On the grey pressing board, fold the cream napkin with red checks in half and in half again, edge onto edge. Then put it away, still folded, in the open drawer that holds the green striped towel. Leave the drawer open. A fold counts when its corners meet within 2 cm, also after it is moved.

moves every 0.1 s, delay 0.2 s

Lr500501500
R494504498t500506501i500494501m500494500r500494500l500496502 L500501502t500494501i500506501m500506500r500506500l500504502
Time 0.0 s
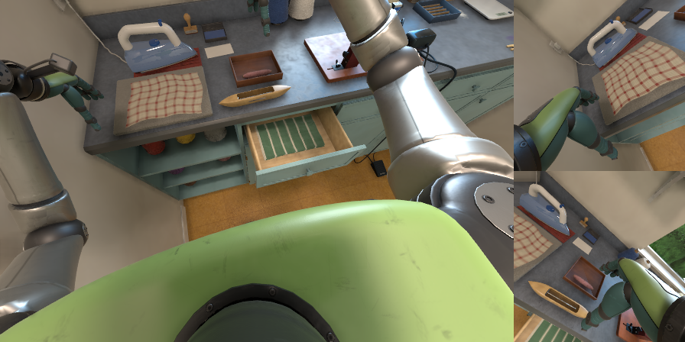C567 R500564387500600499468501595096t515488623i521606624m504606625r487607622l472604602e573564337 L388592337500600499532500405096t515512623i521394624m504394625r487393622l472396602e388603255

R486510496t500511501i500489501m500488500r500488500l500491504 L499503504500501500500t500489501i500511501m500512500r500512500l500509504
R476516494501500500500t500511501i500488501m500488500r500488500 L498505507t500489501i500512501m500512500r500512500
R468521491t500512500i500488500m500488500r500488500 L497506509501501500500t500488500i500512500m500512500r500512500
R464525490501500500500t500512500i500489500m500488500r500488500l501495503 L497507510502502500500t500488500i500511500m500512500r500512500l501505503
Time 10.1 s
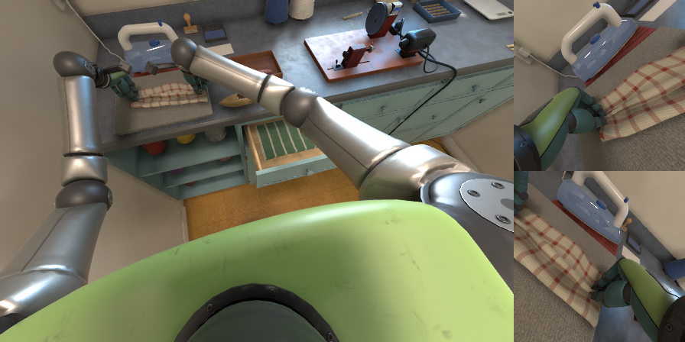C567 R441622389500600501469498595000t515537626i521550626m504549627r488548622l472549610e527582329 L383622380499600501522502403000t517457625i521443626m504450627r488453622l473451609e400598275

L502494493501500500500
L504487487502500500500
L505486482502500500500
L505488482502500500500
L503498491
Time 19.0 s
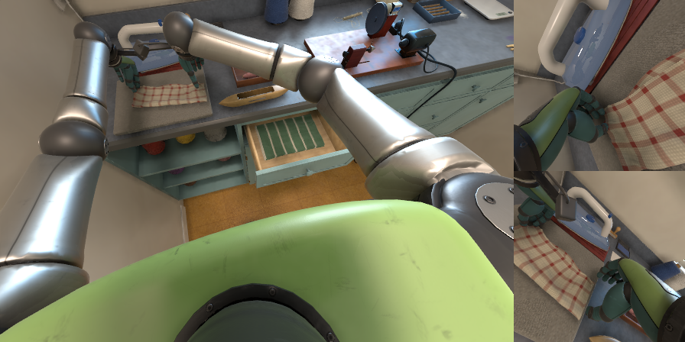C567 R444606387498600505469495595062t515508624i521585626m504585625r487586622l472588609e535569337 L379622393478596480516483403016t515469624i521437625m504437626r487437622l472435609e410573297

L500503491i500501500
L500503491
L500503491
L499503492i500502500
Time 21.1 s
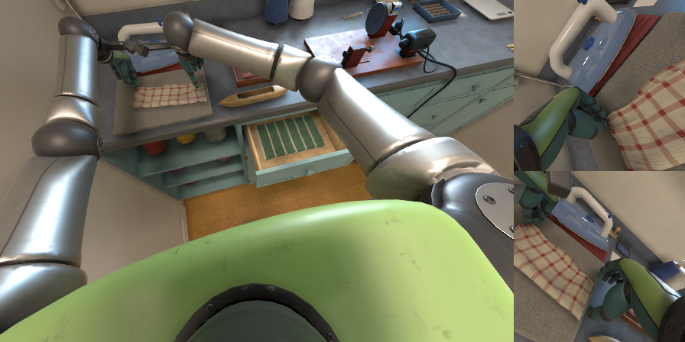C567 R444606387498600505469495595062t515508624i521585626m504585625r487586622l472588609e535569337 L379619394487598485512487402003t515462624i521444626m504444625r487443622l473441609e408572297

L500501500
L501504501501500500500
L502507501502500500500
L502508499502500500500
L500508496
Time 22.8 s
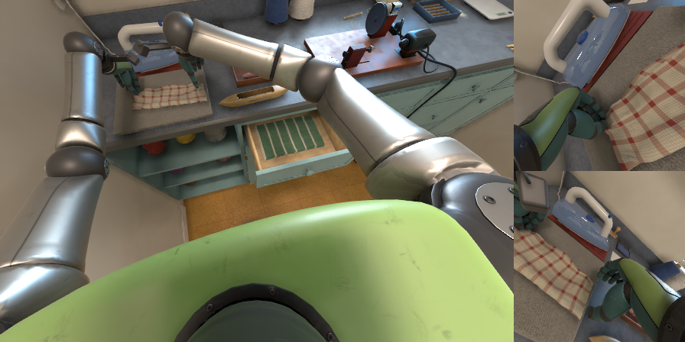C567 R444606387498600505469495595062t515508624i521585626m504585625r487586622l472588609e535569337 L380623389487598488512489401003t515462624i521444625m504444625r487443622l473441609e405584289

L500499500498501499500
L501497500497502497500
L504497499495502495500i500500501
L507498497493503494500
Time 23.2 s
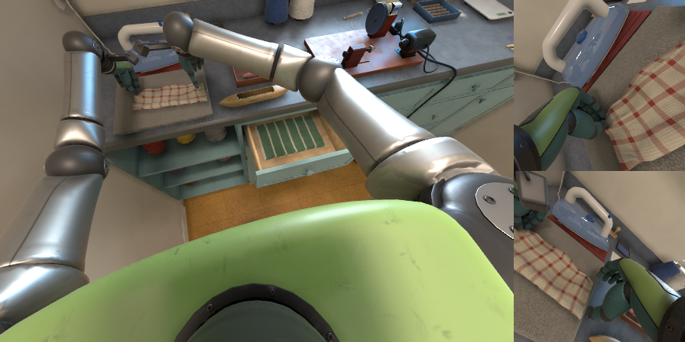C567 R444606387498600505469495595062t515508624i521585626m504585625r487586622l472588609e535569337 L380623389488598486511487401003t515462624i521444625m504444625r487443622l473441609e405583290

L507499497494503495500
L505501498496502497500
L503503499
L501504500499500499500
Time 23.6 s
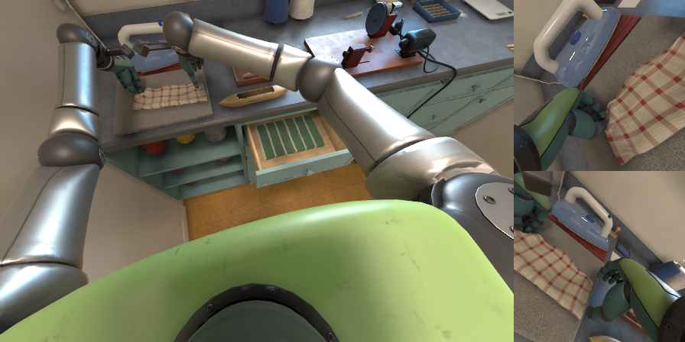C567 R444606387498600505469495595062t515508624i521585626m504585625r487586622l472588609e535569337 L383622387494597478506478403003t515462624i521444626m504444625r487443622l473441609e406578293

hold
Li500498500
hold
L500503499
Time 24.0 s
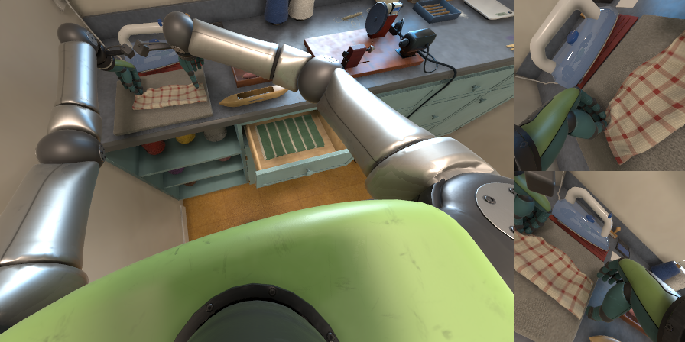C567 R444606387498600505469495595062t515508624i521585626m504585625r487586622l472588609e535569337 L384623387496597477505477403003t515462624i521445625m504444625r487443622l473441609e407576294

L500503498501500500500t500503500i501495500m500497500r500498500l500497500
L500503494507500501500t500509500i501488500m500492500r500492500l500494500
L501503489512500501500t500509500i501486500m500491500r500492500l500493500
L501502489510500500500i500486500l500494500
L501503493505500500500i500489501m500495500
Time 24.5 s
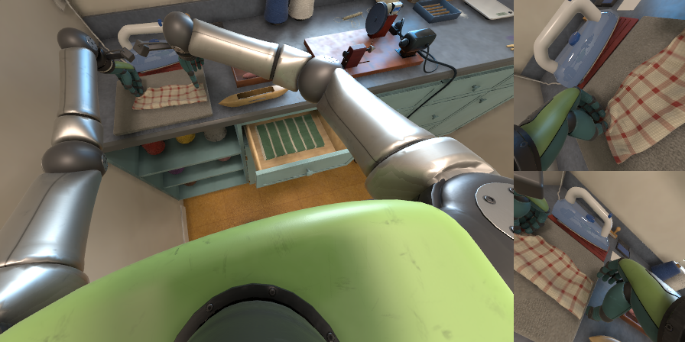C567 R444606387498600505469495595062t515508624i521585626m504585625r487586622l472588609e535569337 L384623386494599486506487401015t515468624i521438624m504438625r487436622l473436610e404586287

L500503498502500500500
hold
Lt500496499m501500500r500501500l500501500
Lt501490498i500500501m500502500
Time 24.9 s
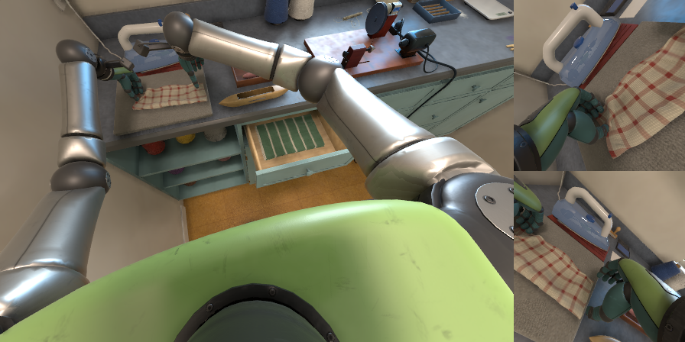C567 R444606387498600505469495595062t515508624i521585626m504585625r487586622l472588609e535569337 L384623384495599492506492400023t515471624i521432624m504434625r487434622l473433610e402590284

L500502499500501500500t501488497i500501500m500503499
L500504494503503500500t500497499i500498501m500498500r500497500l500496500
L499505488506505499500t499515502i500490501m500489501r500489500l500489500
L498505485505505499500t499527502i500486501m500484501r500487500l500484500
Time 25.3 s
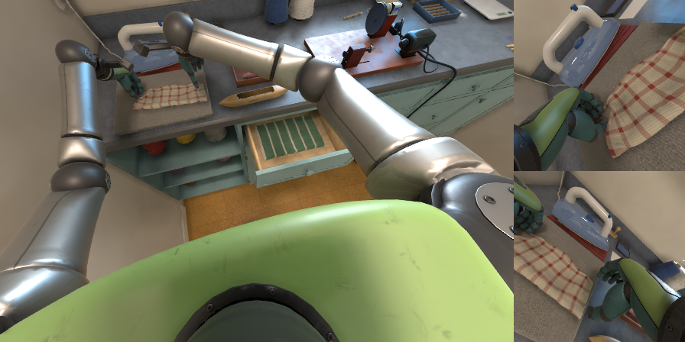C567 R444606387498600505469495595062t515508624i521585626m504585625r487586622l472588609e535569336 L384623383494600494504494400013t516461622i521431624m504435624r487435622l473433610e402592282

L499505486502503500500t500525502i500488501m500485501r500488500e491511483
L499505491i500492500m500488500r500489500l500493500
L499505495i500496500m500491500r500493500l500495499
L499505498499500500500
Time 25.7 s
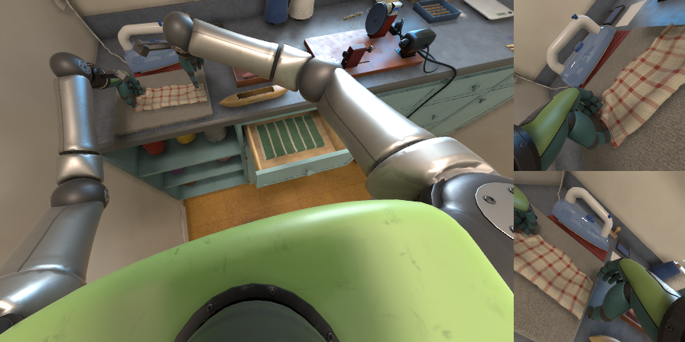C567 R444606387498600505469495595062t515508624i521585626m504585625r487586622l472588609e535569337 L384623379495600500499500400053t515486624i521416626m504420625r487421622l473418610e399597276

Lm500496500
Ll500499500
L499504499499500500500t500502500i500501500m500499500
hold
L499502500494501500500t500500499m500498500r500501500l500501500
L499500502488501501500t500495499i500503500m500501500r500503500l500504500
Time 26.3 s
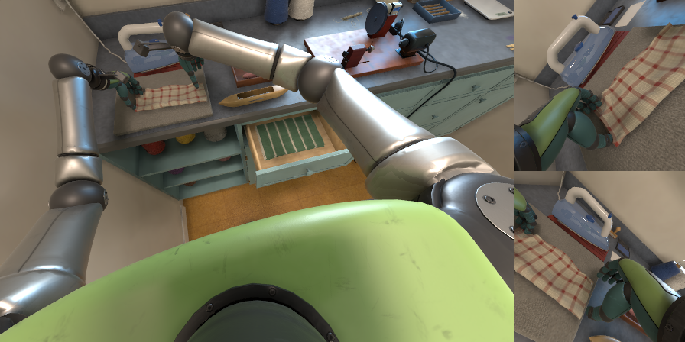C567 R444606387498600505469495595062t515508624i521585626m504585625r487586622l472588609e535569337 L384623379495600500498500400061t515489625i521414625m504413625r487416622l472413609e398597275

L500499502486499501500t500490499i500506500m500503500
L501499501487497500500t500489499i500507500m500504500r500503500
L502501500492493500500t500494500r500503500l500502500
L503502499497489500500m500503500r500504500l500503500
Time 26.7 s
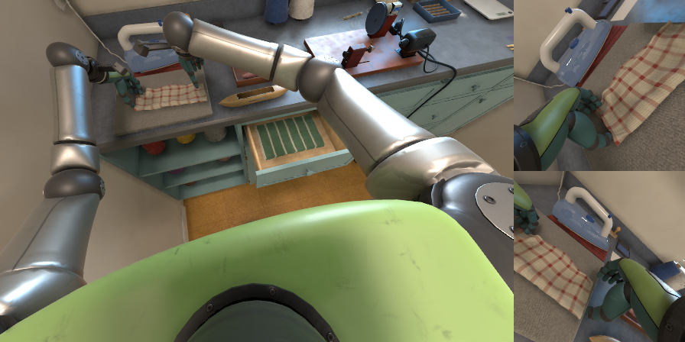C567 R444606387498600505469495595062t515508624i521585626m504585625r487586622l472588609e535569337 L384622379495599486499486401053t515483624i521415625m504414625r487418622l472417609e400589283

L503504498504490501500t500511501i500498500m500500501r500496500l500498500
L502506497509495501500
L501507496511498501500i500496500m500499500l501497500
L500507496510499501500i500495501m500499500l500497500
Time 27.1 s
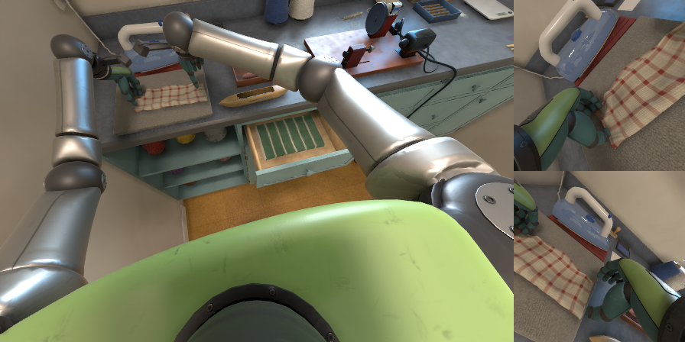C567 R444606387498600505469495595062t515508624i521585626m504585625r487586622l472588609e535569337 L385622379497599484511485402048t515481624i521419625m504417625r487421622l472419609e400591282

L500506497506500501500
Li500495501
L500504500
hold
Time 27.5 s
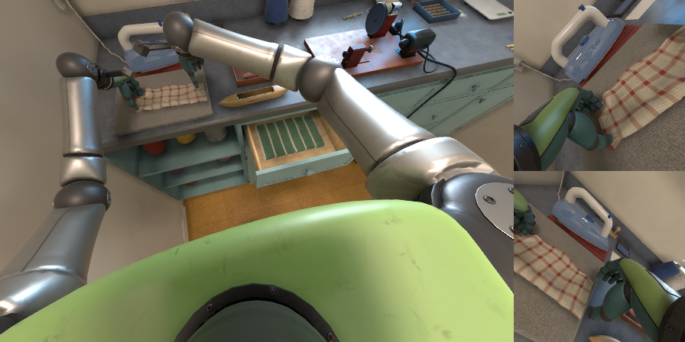C567 R444606387498600505469495595062t515508624i521585626m504585625r487586622l472588609e535569337 L385623378495600499512499401058t515490624i521418626m504416625r487416622l472414609e399598275

Lt500502500i501493500m500498500r500498500l500498500
L500505496t500509500i501486499m500492500r500493500l501496500
L501505491t499516500i501479498m500484500r500487500l501492498
L501505490500500500500t499517499i501478497l500493498
L501505492t500515498i501484497m500489499l499493497
L500505495t501511498i500497500m500497500
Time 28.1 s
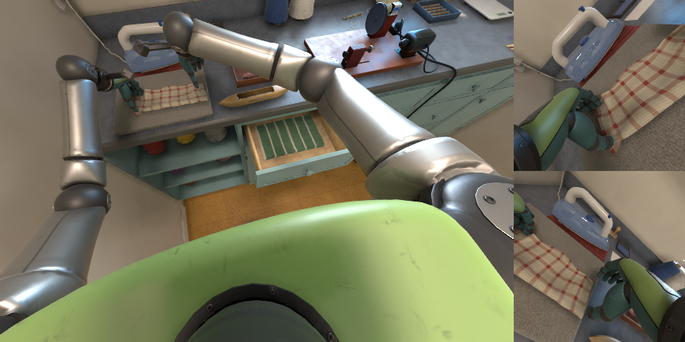C567 R444606387498600505469495595062t515508624i521585626m504585625r487586622l472588609e535569337 L385623376495600499512500401073t515496625i521408626m504409625r487409622l473409609e399600273

Lt501500500i499507502m500501500r500504500l500501500
Lt501490501i499512503m500504500
Lt501483502i499513503m500506501
Lt501482502i500510502
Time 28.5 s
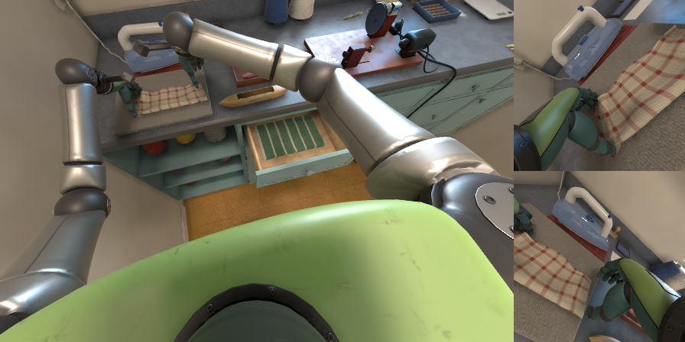C567 R444606387498600505469495595062t515508624i521585626m504585625r487586622l472588609e535569337 L385624375495600499512500401093t514506624i521396624m504400625r487403622l473405607e398601271

Lt501486501i500505500l499497499
Lt501491501i500502500m500502500r500501500
Lt501495500i500500499l499498499
Lt501497500i500499500r500502500
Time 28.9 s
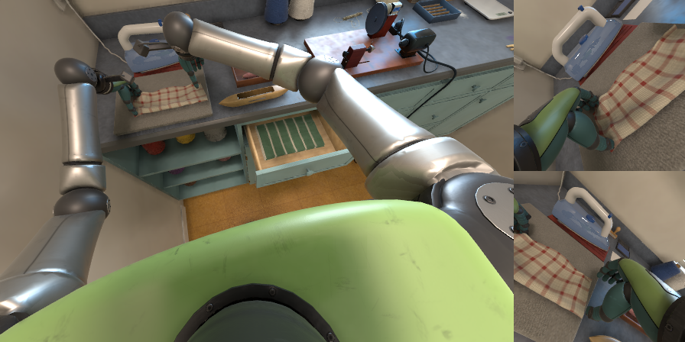C567 R444606387498600505469495595062t515508624i521585626m504585625r487586622l472588609e535569337 L385623374495600499512499401076t514497625i521409627m504404626r487407622l473409609e398601271

L500504500t501500500i500498499
L500498500r500502500l500499500
L499491499t501501500
L497484499501498499500i500499500r500502500
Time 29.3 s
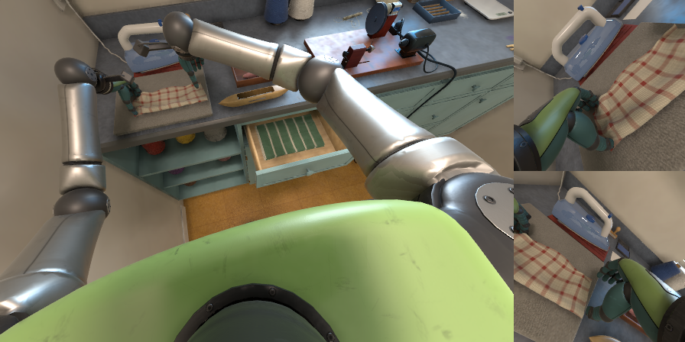C567 R444606387498600505469495595062t515508624i521585626m504585625r487586622l472588609e535569337 L385623374495600499512499401076t514497625i521408626m504404625r487409622l473410609e398601271

L495481499502496499500t500506499i500497500m500499500r500494500l499494497
L494480499502495498500i500496500m500498500r500493500l499494497
L493481498502495498500
L493483498502496498500l500497499
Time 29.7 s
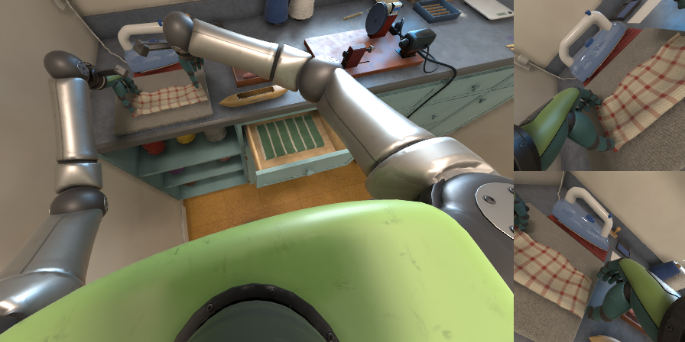C567 R444606387498600505469495595062t515508624i521585626m504585625r487586622l472588609e535569337 L384618374496600500515500401078t515499625i521406626m504405625r487409622l473408608e397599272

L494486498502496498500
L497492500
L499497500
hold
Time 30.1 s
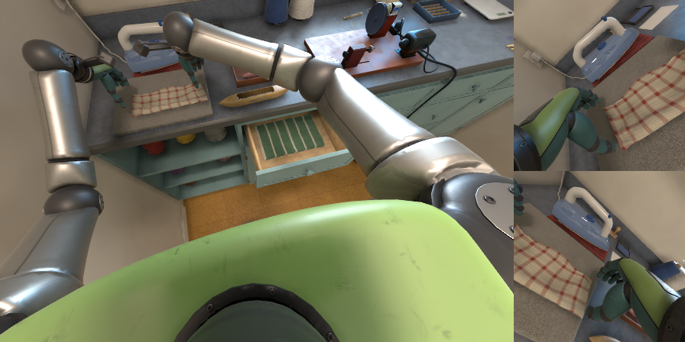C567 R444606387498600505469495595062t515508624i521585626m504585625r487586622l472588609e535569337 L382610373499600503522503403084t515503624i521403626m504403625r487403622l472402606e396598272

hold
L500501501499500501500t500497500i500501500m500502500r500501500l500499500
L500502502497499502500t500491500i500507500m500507500r500507500l500504502
L500503503496499503500t500487500i500511500m500512500r500511500l501509503
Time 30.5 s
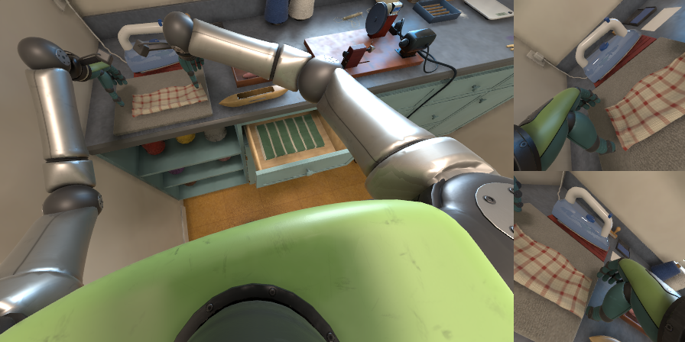C567 R444606387498600505469495595062t515508624i521585626m504585625r487586622l472588609e535569337 L381610373499600503522503403084t515503624i521403626m504403625r487403622l472402606e396598272

L500503503496499504500t500487500i500511500m500512500r500511500l501511503
L499504503495499504500t500488500i500511500m500512500r500511500l500510502
L500505504494499505500t500496500i500510500m500505500r500510500l500507501
L500506504494499506500t500497500i500504500m500505500r500505500l500506500
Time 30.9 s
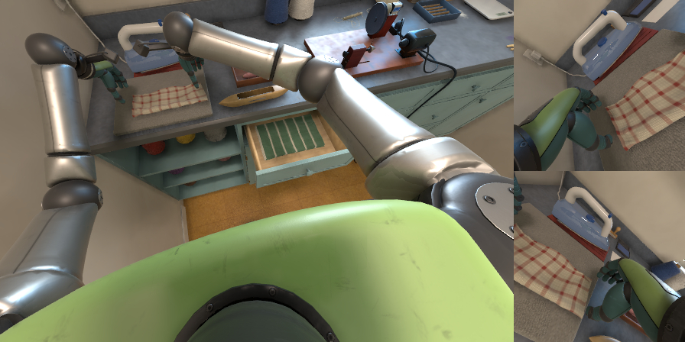C567 R444606387498600505469495595062t515508624i521585626m504585625r487586622l472588609e535569337 L381611374495600497524498403059t515489624i521415626m504415626r487414622l473412609e396596274

L500506504493499506500t500498500i500504500m500504500r500504500
L499506503493499505500t501500500m500501500l500504500
L500506503494499505500t500495499i500505499m500502499
L500509503496499504500t501500500i500501500m500501500
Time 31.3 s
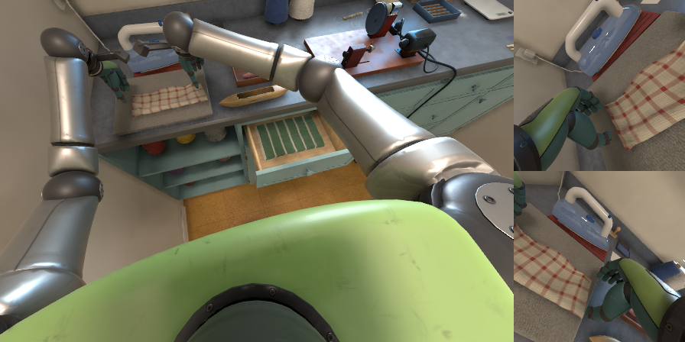C567 R444606387498600505469495595062t515508624i521585626m504585625r487586622l472588609e535569337 L381613375487598487526491404047t515485624i521422626m504422626r487422622l473419609e398593279

L500511503t500494500i500503500m500503500
L499512501t500500501i500499500m500501500
L499511500
L500510500
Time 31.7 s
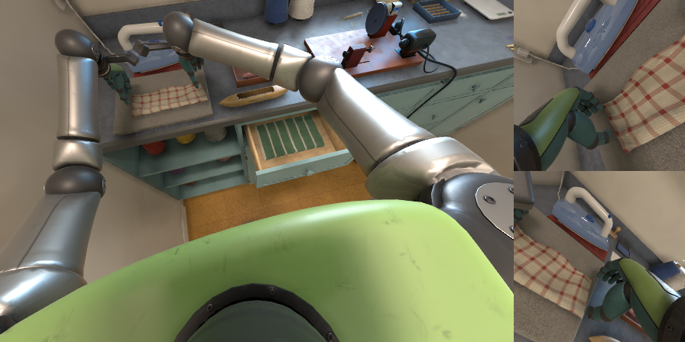C567 R444606387498600505469495595062t515508624i521585626m504585625r487586622l472588609e535569337 L380617376483597482527487405041t515481624i521425625m504424625r487423622l473421609e400591281

L500508500
L500507500
L500505500
L500503500
